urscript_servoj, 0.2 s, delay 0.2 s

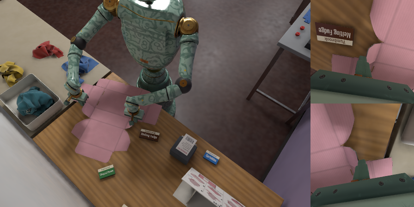R joints 64 29 -66 65 94 -103 57, 561 -243 70, 1 -1 -100, 12 -99 2, 0. L joints 71 22 -86 76 98 -96 91, 515 124 69, 1 1 -100, 13 -99 -1, 0. Torso joints 377. Base. Camera 1014 504 1334, -45 -22 -86, -44 90 0
servoj([1.1155, 0.5015, -1.1594, 1.1333, 1.6324, -1.7896, 0.9884]) # right
rq_move(255) # right
servoj([1.2464, 0.3913, -1.4979, 1.3230, 1.7150, -1.6819, 1.5900]) # left
rq_move(255) # left
set_torso([0.377])
set_base([0.000, 0.000, 0.0000])

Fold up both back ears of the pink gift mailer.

servoj([1.0837, 0.5159, -1.1326, 1.0469, 1.5991, -1.7113, 0.8491]) # right
servoj([1.1975, 0.4618, -1.4874, 1.3464, 1.6651, -1.6202, 1.5240]) # left
rq_move(252) # left
set_base([0.000, 0.000, -0.0003])
